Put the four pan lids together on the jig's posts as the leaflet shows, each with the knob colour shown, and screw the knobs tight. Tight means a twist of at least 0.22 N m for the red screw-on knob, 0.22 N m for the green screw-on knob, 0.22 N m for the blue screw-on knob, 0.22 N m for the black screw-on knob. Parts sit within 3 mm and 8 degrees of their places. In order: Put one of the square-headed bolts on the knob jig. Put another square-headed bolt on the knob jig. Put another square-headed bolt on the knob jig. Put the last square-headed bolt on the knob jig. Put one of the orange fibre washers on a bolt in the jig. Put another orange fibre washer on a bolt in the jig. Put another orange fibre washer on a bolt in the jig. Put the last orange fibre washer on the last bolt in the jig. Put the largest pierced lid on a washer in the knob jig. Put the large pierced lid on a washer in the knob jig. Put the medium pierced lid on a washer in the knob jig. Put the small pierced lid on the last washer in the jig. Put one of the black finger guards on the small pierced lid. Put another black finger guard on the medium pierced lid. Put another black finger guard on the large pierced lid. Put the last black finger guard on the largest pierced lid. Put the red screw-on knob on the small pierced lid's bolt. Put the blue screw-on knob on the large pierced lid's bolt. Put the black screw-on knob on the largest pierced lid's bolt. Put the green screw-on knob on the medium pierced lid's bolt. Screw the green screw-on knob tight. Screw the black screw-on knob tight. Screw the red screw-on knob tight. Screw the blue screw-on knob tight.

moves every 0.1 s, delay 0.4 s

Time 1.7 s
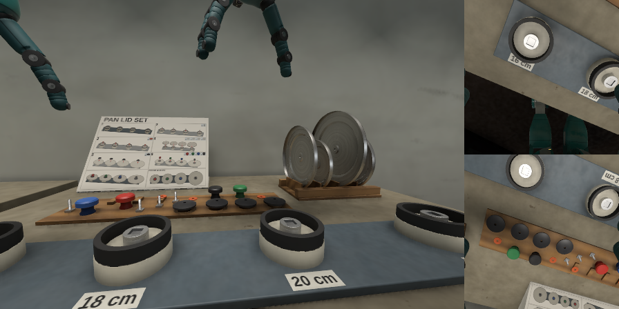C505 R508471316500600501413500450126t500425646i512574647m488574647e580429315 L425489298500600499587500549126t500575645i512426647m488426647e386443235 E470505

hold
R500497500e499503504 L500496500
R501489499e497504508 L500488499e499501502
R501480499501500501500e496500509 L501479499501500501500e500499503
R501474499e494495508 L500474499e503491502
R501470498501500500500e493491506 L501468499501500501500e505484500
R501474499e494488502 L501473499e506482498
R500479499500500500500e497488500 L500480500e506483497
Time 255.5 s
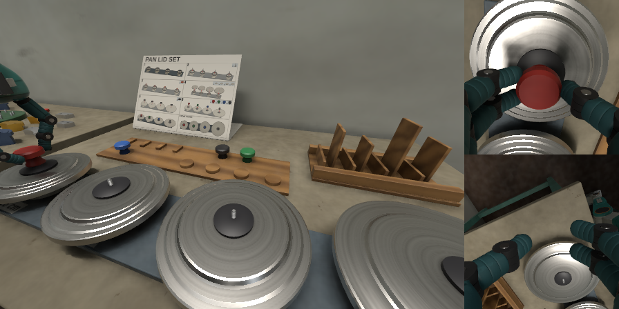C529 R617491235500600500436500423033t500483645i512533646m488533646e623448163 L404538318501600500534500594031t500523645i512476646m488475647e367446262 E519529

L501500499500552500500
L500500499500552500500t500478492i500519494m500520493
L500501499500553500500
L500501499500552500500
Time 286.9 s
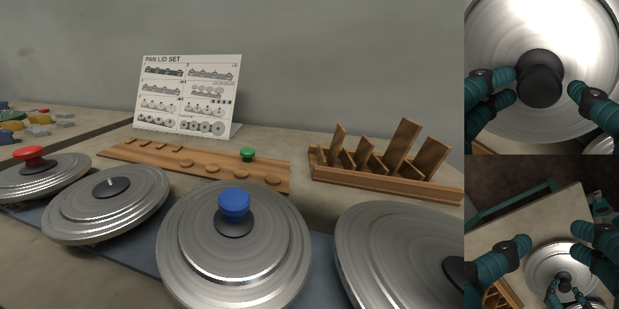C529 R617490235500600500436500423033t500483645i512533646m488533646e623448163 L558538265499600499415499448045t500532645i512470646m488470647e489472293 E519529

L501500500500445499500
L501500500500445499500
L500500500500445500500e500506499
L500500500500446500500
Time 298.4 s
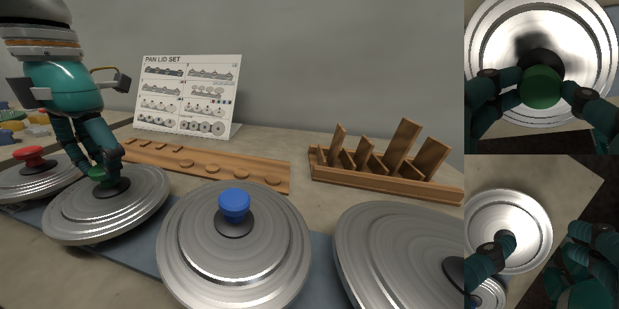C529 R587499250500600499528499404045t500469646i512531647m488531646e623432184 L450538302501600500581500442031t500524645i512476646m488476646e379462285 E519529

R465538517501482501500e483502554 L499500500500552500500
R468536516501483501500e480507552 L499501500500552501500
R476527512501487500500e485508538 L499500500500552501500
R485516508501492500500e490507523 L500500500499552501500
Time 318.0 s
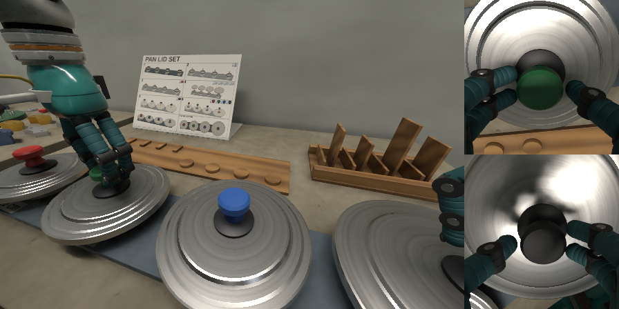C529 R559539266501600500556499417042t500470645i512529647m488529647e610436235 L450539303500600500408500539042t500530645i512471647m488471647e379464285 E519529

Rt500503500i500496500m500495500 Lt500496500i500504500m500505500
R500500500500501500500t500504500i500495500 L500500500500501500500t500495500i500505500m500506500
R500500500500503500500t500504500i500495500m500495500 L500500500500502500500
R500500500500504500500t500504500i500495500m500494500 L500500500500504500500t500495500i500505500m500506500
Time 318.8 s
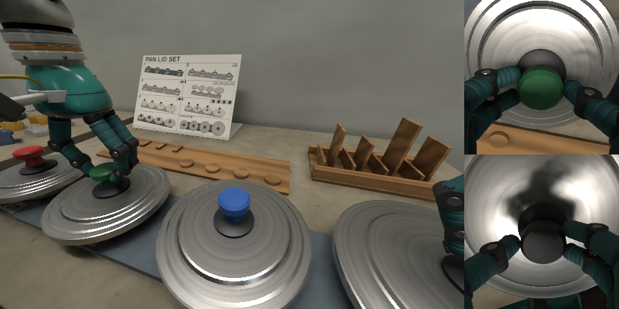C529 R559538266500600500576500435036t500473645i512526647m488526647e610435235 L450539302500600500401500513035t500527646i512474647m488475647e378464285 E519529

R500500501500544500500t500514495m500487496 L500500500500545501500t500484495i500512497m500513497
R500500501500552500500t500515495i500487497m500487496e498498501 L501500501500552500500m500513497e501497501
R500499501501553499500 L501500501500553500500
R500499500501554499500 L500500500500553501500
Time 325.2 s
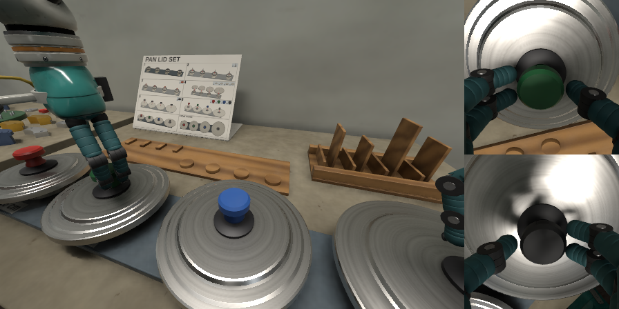C529 R560539266500600500538500408042t500470645i512530647m488529647e610436235 L450539303500600500417500556043t500530645i512470647m488470647e379465285 E519529

L500500500
Rt500504500i500495500m500495500 Lt500496500i500504500m500505500
R500500500500501500500 L500500500500501500500t500495500i500505500m500506500
R500500500500502500500t500504500i500495500m500495500 L500500500500502500500i500505500
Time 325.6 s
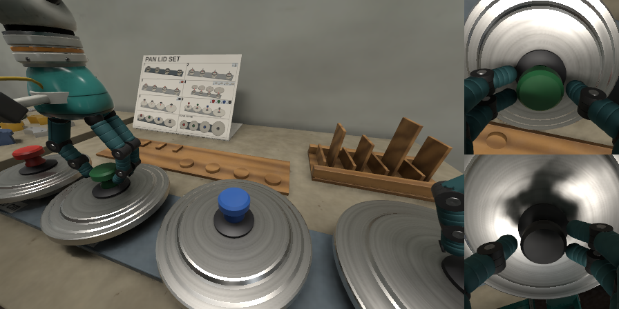C529 R559539266500600500577500437042t500470645i512530647m488529647e610435235 L449539302500600500401500510043t500530645i512470647m488470647e379465285 E519529

R500500500500503500500t500504500i500495500m500498500 L500500500500504500500t500495500i500505500m500506499
R500500500500505500500t500504501i500499500m500500499 L500500500500505500500t500501500i500502500m500501499
R500500500500508500500t500503499i500497499m500496499 L500500500500507500500t500494499i500504499m500505499
R500500500500513500500t500508498i500493498m500491498 L500500500500513500500t500488496i500508497m500509497
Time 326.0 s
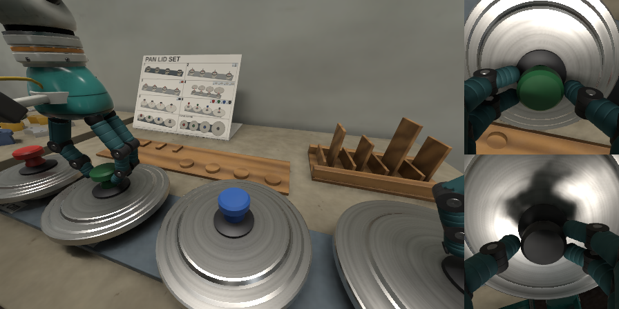C529 R559539266500600500577500436036t500473645i512526647m488526647e610435235 L450539302500600500401500511036t500527645i512474647m488474647e379465285 E519529

R500500500500529500500t500513495i500488496m500487497 L500500500500529500500t500483494i500511496m500512496e500496500
R500500500500544500500t500514495 L500500500500545500500t500485495i500511497
R500500501500551500500t500515495i500488497m500487497e498498501 L501499500500552501500t500485495i500512497m500513497
R500500501500553500500 L501499500500553501500
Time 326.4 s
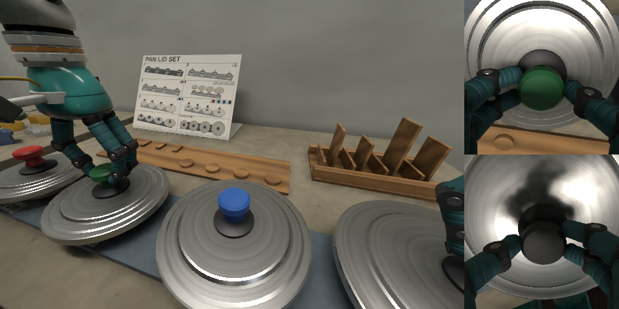C529 R559539266500600500570500429034t500474646i512525647m488526647e610435235 L450539302500600500402500521034t500526646i512475647m488476647e379465285 E519529

R500500500500554499500i500488497 L501500501500553500500
R500500500500553499500 L501500500500553500500
R500500500501553500500e499498500 L501500500500554501500
R501500500501554500500 L501500500500554501500e502497502
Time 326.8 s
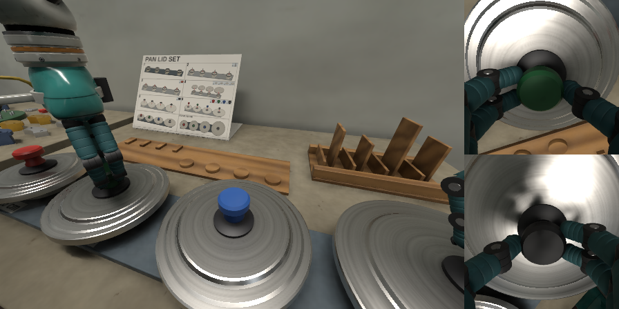C529 R560539266500600500511500401031t500476645i512524646m488524647e610435235 L450539302499600500436499577032t500525645i512476646m488477646e379464285 E519529

R501500500500553500500 L501500500500553501500
R500500501500554500500 L500500500500553500500
R500500501500554500500e498498501 L500500500500553500500
R500500500500553500500 L500500499500553501500
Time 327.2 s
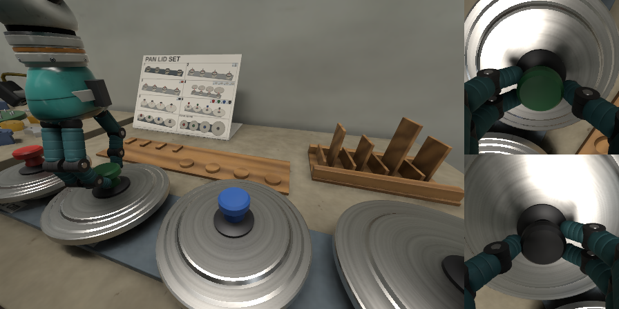C529 R560539266500600500436500423031t500476645i512524646m488524647e609435235 L450539303499600500512500599031t500525645i512476646m488477647e379464286 E519529

R500500500500553500500 L501500499500554501500
R500500500500553500500e497497501 L501500500500553500500
R500500500500553499500 L500500499500553500500
R500500501500553499500 L500500499500553501500
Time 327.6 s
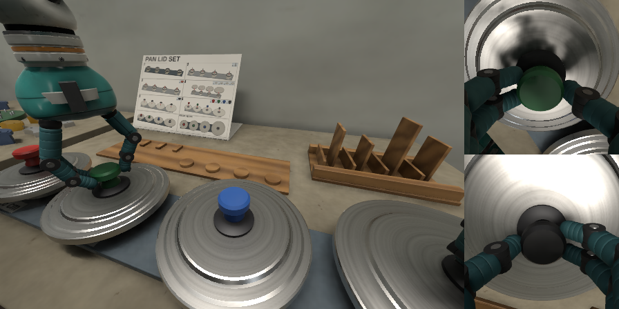C529 R560539266500600500400500494031t500475645i512524646m488524647e609435235 L450539302500600501580500560031t500525645i512476646m488477647e379463286 E519529

R500500501500553500500 L500500499500553501500e500496500
R500500500501554500500 L500500499499554500500
R500500500501553500500 L500500500499553500500
R500500500500553500500e498498501 L500500500500553500500
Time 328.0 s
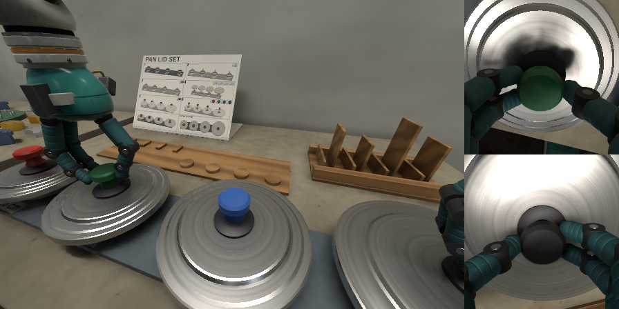C529 R560539266501600499426501567031t500475645i512523646m488524647e608434235 L450540302500600501599500484031t500525645i512476646m488477647e379463285 E519529

R500500501500553500500 L500500499500553500500
R500500501500554500500 L500500499500554501500
R500500501500553500500e498499501 L500500500500553501500
R500500500500553500500 L500500500500553500500
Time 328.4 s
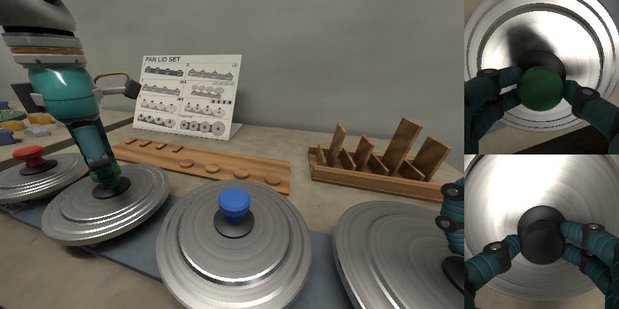C529 R560539266500600500497500600031t500475645i512523646m488524647e609434235 L450540302500600500557500418031t500525645i512476646m488477647e379463285 E519529

R500500501500554500500 L499500500499554500500e499496499
R500500501500554500500 L500500500500554501500
R500500501500554500500e498498501 L500500500500554501500
R499500501500550500500 L500500500500551501500
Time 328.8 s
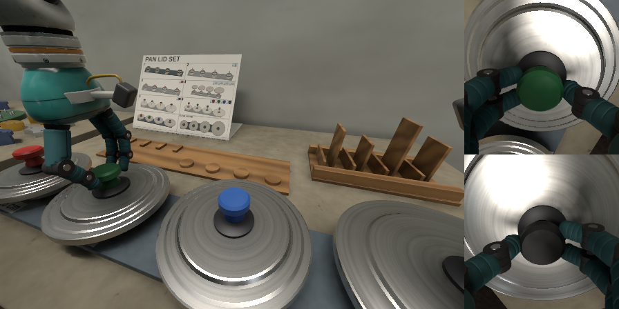C529 R559539266500600500570500571031t500475645i512523646m488523647e608433235 L450540302500600500480500402031t500525645i512476646m488476647e379463285 E519529

R499500500500531500500 L500500500500532500500
R500500500500511500500
hold
hold
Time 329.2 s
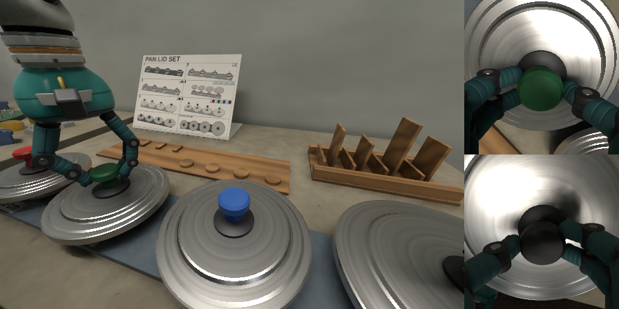C529 R559539266500600499600500499031t500475645i512523646m488524647e608433236 L450539302500600500416500446031t500525645i512476646m488477647e379462285 E519529

hold
R499500500501500500500t500508498i500494499m500494499 L500500500499499500500t500492498i500506498m500506498
R499500500501495500500t500501500i500499500m500499500 L500500500499495500500t500499500i500501500m500501500
R500500500500475500500t500498500i500501500m500501500 L500500500500482500500t500502500i500498500m500498500
R500501500499456500500t500497500i500502500m500502500e500500501 L500500499500467500500t500503500i500497500m500497500
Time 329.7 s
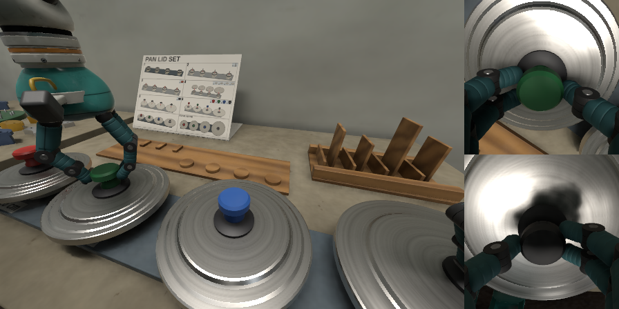C529 R559539266500600499598500481031t500475645i512523646m488524647e607433236 L450540302500600500407500462031t500525645i512476646m488477647e379462285 E519529

R500501500500447500500t500496500i500503500m500504500 L500500499500460500500t500503500i500496500m500496500
R500500500500446500500i500504500m500504500 L500500500500459500500t500503500
R500500499500446500500e501500499 L500500500501459500500t500501500e501497500
R501500499500449500500 L501500500501459500500t500501500m500498500
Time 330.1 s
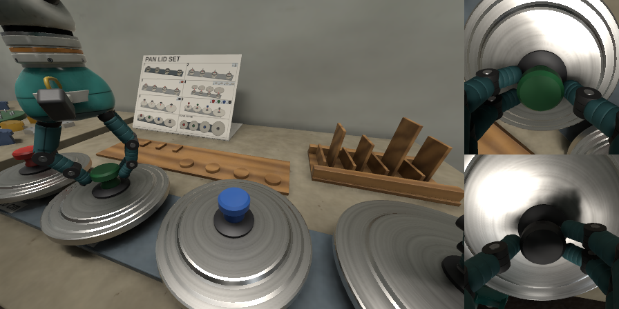C529 R559539266500600500600500508035t500473646i512525647m488525647e608433236 L450539302500600500417500444035t500527645i512474647m488475647e379462285 E519529

R500500499500468500500 L501500500500459499500t500501500i500499500
R500501500 L500501499500461499500
Rm500500499 L500500500500475500500
L500500500500492500500
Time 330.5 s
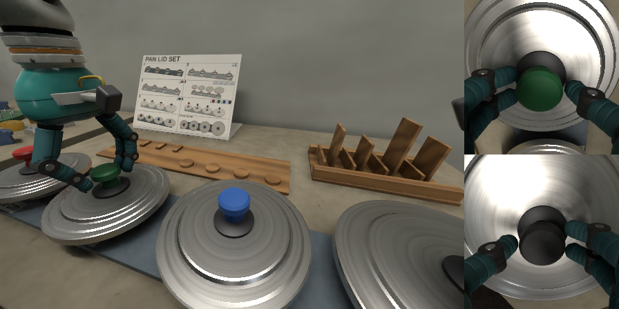C529 R559539266500600500563500578041t500470646i512529647m488529647e608434236 L450540302500600500465500406041t500529645i512471647m488472647e379462285 E519529

hold
Lm500500499
Rt500504500i500495499m500496500 Lt500496500i500504500m500505499
Rt500505500i500494499 L500500500500501500500t500495500i500505500m500506500
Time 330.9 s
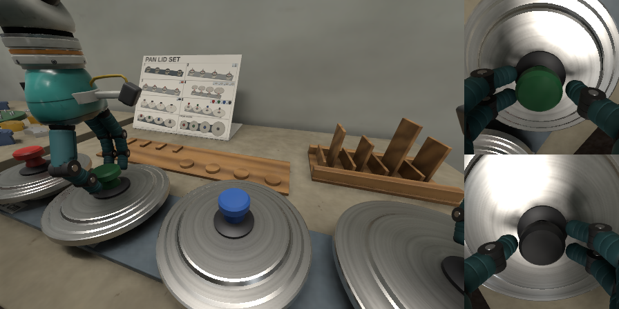C529 R559539266500600500547500588042t500470646i512529647m488529647e608434235 L450540302500600500510500400043t500530645i512471647m488470647e379462285 E519529

R500500500500502500500t500505500i500494500m500496500 L500500500500502500500i500505500m500505500
R500500500500504500500t500501500i500495500m500496500 L500500500500503500500t500495500i500505500m500501500
R500500500500505500500i500501500m500496500 L500500500500505500500t500499500i500501500m500501500
R500500500500507500500i500501500m500496500 L500500500500508500500t500494498i500505498m500506498
R500500500500511500500t500505499i500497499m500499500 L500500500500511500500t500489496i500509497m500510497
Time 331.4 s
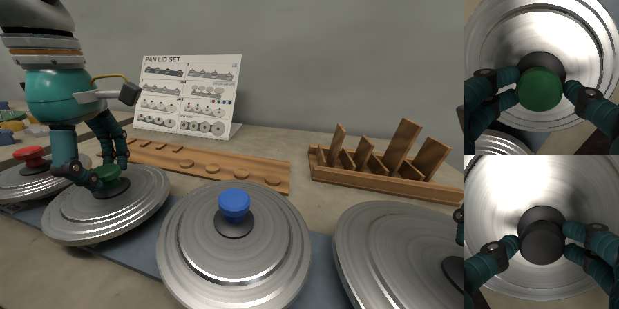C529 R559539266500600500548500588036t500473646i512525646m488526646e608434235 L450540302500600500509500400036t500527645i512474647m488474647e379462285 E519529

R500500500500519500500t500511497i500492498m500495498e498497501 L499500500500518500500t500485494i500512496m500513496
R500500500500525500500 L499500500500525500500t500486495
R499500500500528500500t500511497i500492498m500493498 L500499500500528500500t500486495i500512497
R500500500500527500500t500512497i500491498m500491498 L501499500500528501500t500486496m500511497
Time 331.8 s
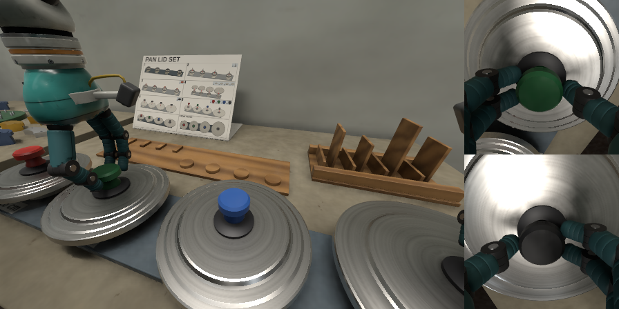C529 R559539266500600500556500583035t500472646i512525647m488524647e608434235 L450540302500600500499500400033t500525645i512475647m488475647e379462285 E519529

R501500500500517500500t500513496i500490497m500489497 L501499500500518501500
Rt500514495i500490497m500488496
Rt500515495i500489497m500488497
hold
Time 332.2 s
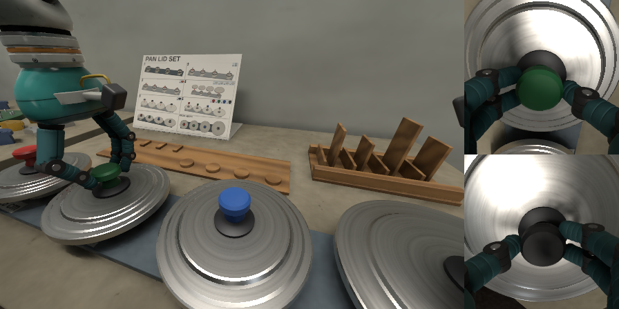C529 R559539266500600500583500556032t500475645i512523646m488525646e608433236 L450540302500600500464500407031t500524645i512475646m488476646e379462285 E519529

Rm500488497
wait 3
L501499499
hold
hold
R500500499500521500500e499497500 L501499500500511500500
R500500500500537500500 L501499500500519500500
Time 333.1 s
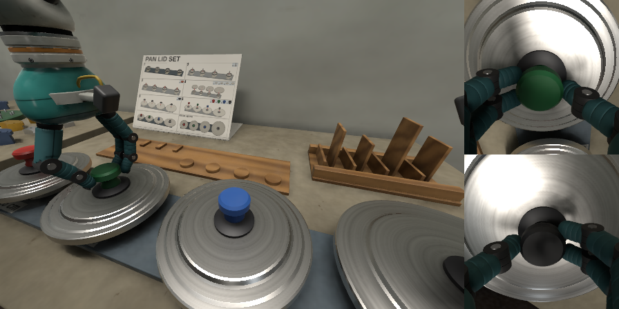C529 R559539266500600500587500549031t500475645i512522646m488524646e608433236 L450539302500600500455500411031t500524645i512475646m488476646e379462285 E519529

R500500500500527500500 L501499500500513500500
L501500500500505500500
hold
Ri500492498m500486496
R500500500500500500500
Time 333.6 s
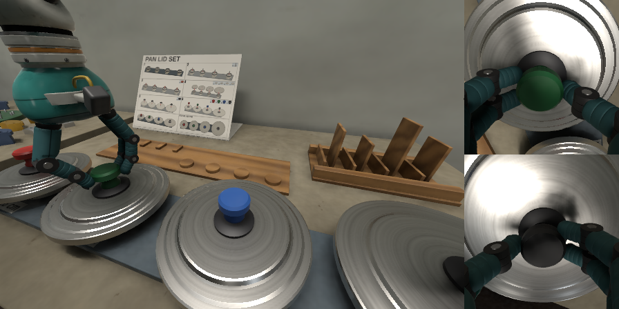C529 R559539267500600500598500519030t500475645i512521646m488525647e607433236 L450539302500600500441500419031t500524645i512476646m488476646e379462285 E519529

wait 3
Rt500512497i500494498m500488497 Lt500487496i500509498m500509498
Rt500505499i500497499m500495499 Lt500495498i500504499m500504499
Rt500499500i500501500m500501500 Lt500501500i500499500m500499500
Rt500498500i500502500m500502500 Lt500502500i500498500m500498500
Rt500497500i500503500m500503500 Lt500502500i500497500m500497500
Rt500496500i500504500m500504500 Lt500503500i500496500m500496500
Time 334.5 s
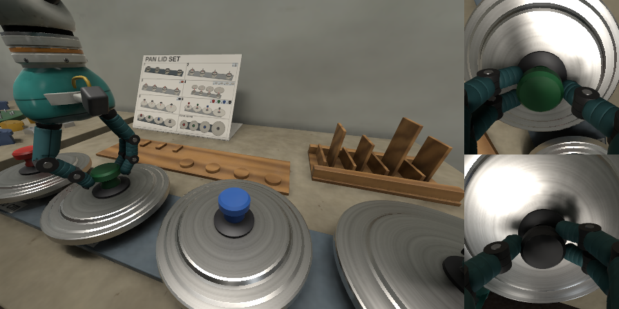C529 R559539267500600501599500516030t500475645i512520646m488525647e607433236 L450540302500600500440500420031t500525645i512476646m488476646e379462285 E519529

Rt500495500i500509500m500504500 Lt500504500i500496500m500495500
Rt500497500m500502500 Lm500497500
Ri500505500 Li500498500m500498500
hold
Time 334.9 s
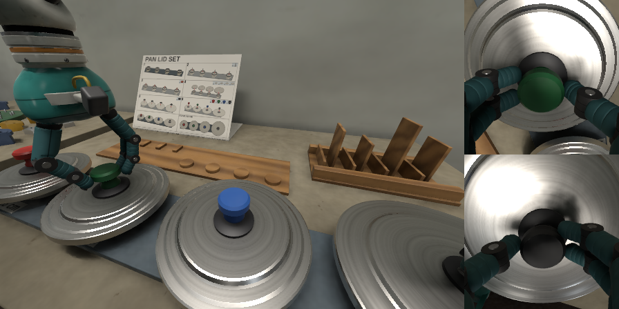C529 R559539267500600500599500515035t500473645i512523647m488528647e607433236 L450539302500600500440500420036t500528645i512474646m488474646e379462285 E519529

R500500500500499500500 L499500500500499500500
R500500499499482500500 L500500499500482500500
R500500497499460500500 L500500499500460499500
R501500497500448500500e500500499 L501500500500448499500
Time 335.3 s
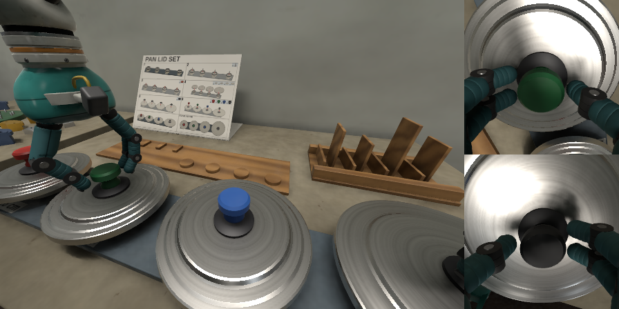C529 R559539267500600500599500515044t500469645i512530647m488531647e607433236 L450539302500600500440500420044t500531645i512470646m488470646e379462285 E519529

R501500498500446500500 L501499500500445500500
R500500500500446500500 L501500500500445500500
R500500500500446500500e500501500 L501500500500446499500
R501500500500445500500 L500500500500446499500
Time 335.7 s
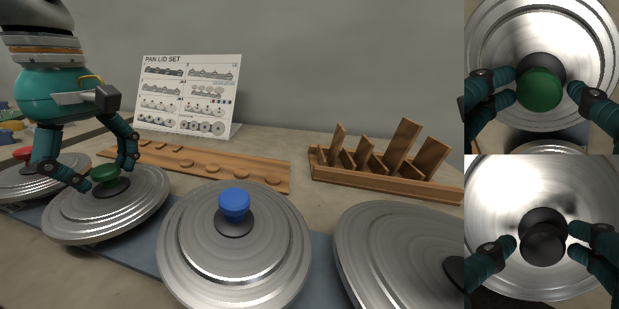C529 R559539266500600500590500543045t500469645i512531647m488531647e608434236 L450540302500600500465500406044t500531645i512470646m488470646e379463285 E519529

R501500500500445499500 L500500500500445500500e501498501
R501500500499445499500 L501500500500445500500
R501500501499446500500e500500500 L501500501501445499500
R500500501500446500500 L500501500500445499500
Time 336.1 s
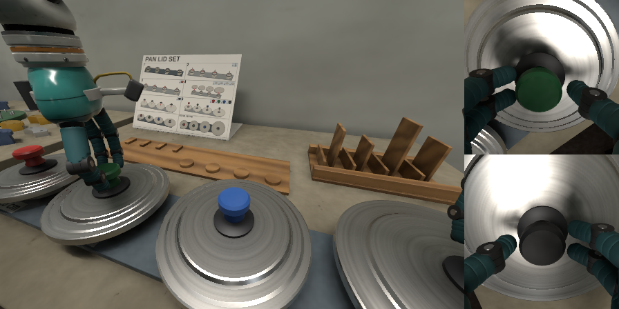C529 R559539266500600500530500596045t500469645i512531647m488531647e608434235 L450539302500600500546500411044t500531645i512470646m488470646e379464285 E519529

R500500500500445500500e501499499 L500500500500446500500
R500500500500445500500 L500500501500445500500
R501500501500446500500e499499500 L500500501500445499500
R501500501500445500500 L500500501500445499500
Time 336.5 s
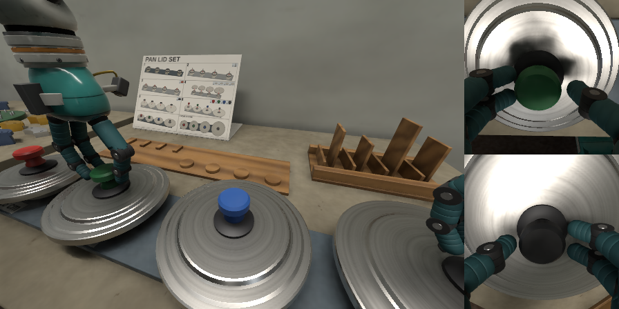C529 R560539266501600500449500586045t500469645i512531647m488531647e609434235 L450540302500600501597500474044t500531645i512470646m488470646e379464286 E519529

R500500501500445499500 L500500501500446500500
R500500500500445499500e500500500 L500500501500446500500
R499500500500445500500 L499500500500445500500
R499500500500446500500e500499500 L499499500500445500500e500498500
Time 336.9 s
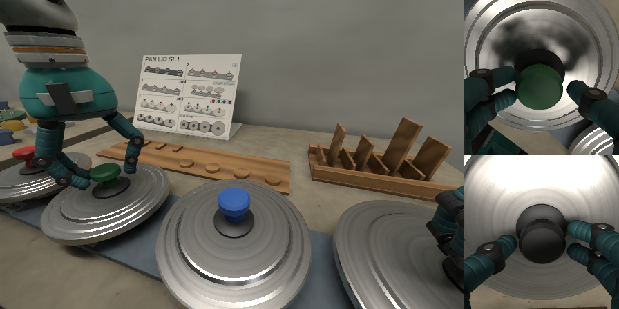C529 R560539266500600501402500521045t500469645i512531647m488531647e609434235 L450539302500600500584500554044t500531645i512470646m488470646e379464286 E519529

R500500500499446500500 L499500500500445500500
R500499501499445500500 L499500501501445499500
R500500501500445500500e500501500 L499500500501446499500
R499500500500446500500 L500500499500446500500
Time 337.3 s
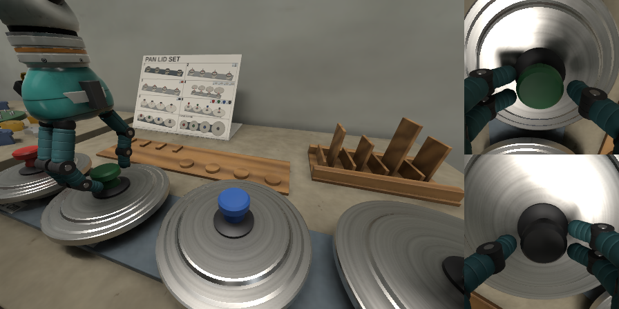C529 R560539266500600501419501441045t500469645i512531647m488531647e609435235 L450540302500600500517500599044t500531645i512470646m488470646e379466286 E519529

R499499500500447500500e499497500 L500500499500447500500
R500495499500464500500 L499495500500464499500
R499487500500485500500 L499487500500485499500
R496481501500496500500 L497480500500496500500
